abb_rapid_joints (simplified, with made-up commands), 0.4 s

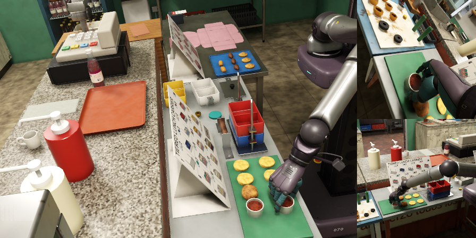R joints -88 76 -46 68 43 21 9, 412 576 42, 5 -8 -100, 82 57 0, 38, tips 15 11 124, 15 86 126, 6 44 74, -10 40 66, -21 39 60. Torso joints 755. Base. Camera 688 1254 872, 1 -83 -56, -99 7 -13
MoveAbsJ [-87.5,75.8,-46.3,67.9,43.4,21.5,8.8], v10, fine, tool0;
g_MoveTo 38.3;
Set_thumb [15.3,11.4,124.4];
Set_index [15.4,85.9,125.6];
Set_middle [6.3,43.5,74.5];
Set_ring [-9.7,40.0,66.2];
Set_little [-21.0,38.8,59.7];
Set_torso [754.9];
Set_base [0.0,0.0,0.0];

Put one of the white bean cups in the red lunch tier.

g_MoveTo 29.4;
Set_thumb [15.4,16.9,124.5];
Set_index [15.4,77.4,125.7];
Set_middle [6.0,43.6,74.9];
Set_ring [-9.8,40.1,66.9];
Set_little [-20.7,38.8,59.7];
Set_base [0.2,-0.2,0.0];
